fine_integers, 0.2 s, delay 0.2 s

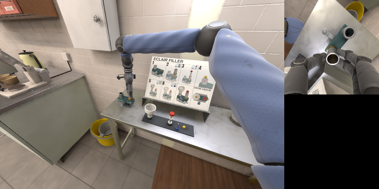R 782 177 131, 0 0 -100, 95 31 0, 28, tips 0 -25 176, 15 26 178, -15 25 178. Camera 147 8 563, 82 9 -57, 11 -99 0
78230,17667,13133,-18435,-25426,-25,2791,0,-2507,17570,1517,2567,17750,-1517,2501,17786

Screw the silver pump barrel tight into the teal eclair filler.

78102,17790,13234,-20726,-23623,-12,1303,0,-1766,17325,1517,1992,17627,-1517,1860,17615
